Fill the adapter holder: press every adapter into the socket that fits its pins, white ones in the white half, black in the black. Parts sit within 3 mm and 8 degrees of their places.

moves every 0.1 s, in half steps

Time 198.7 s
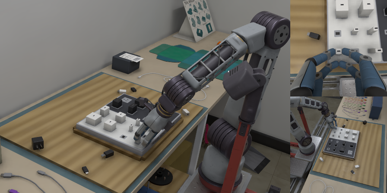C526 R522674526464591522549498587014t518486646i518516646m482507644r482493644e617571551

R500470500491500488500t500498501i500501500m500504503r500496503
R497464503482500467500t500503499i500494498m500500501r500500501
R493470504471500449500t500514494i500479491m500486494r500515493
R492480502473500457500t500500501i500500501m500502501r500499501
R496488501484500475500t500500502i500502502m500502502r500498502
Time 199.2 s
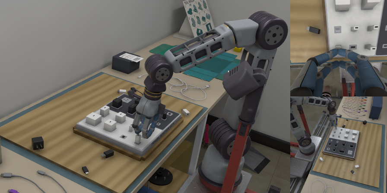C526 R522666526494600504549500587001t518490645i518507644m482507645r482493645e612570546

R498496500493500487500t500499503i500503504m500500503r500500503
Rt500504501i500498501m500498501r500503501
Rt500505500i500496500m500496500r500504500
Rt500505500i500495500m500496500
R500504500t500506498i500491497m500490496r500510496
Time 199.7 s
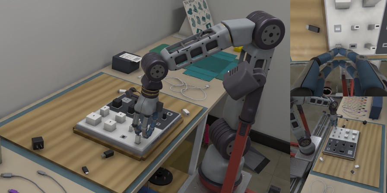C526 R522666526497600502549500587000t518494647i518508647m482507647r482494647e609570545

R500510500t500513493i500480490m500479489r500522489
R500514500t500518490i500475485m500473484r500527484
R502514500t500510495i500485493m500483492r500517492
R502512500t500502499i500496498m500494497r500505497
R500514500t500505497i500492496m500490495r500510495
